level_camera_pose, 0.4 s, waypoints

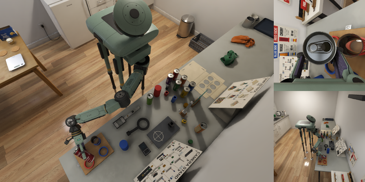R -371 1026 95, 28 54 -80, -45 81 38, 52. Base. Camera 1167, -1 87 50, 100 1 0
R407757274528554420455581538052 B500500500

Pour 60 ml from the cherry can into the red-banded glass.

R407756274539533414477594526047
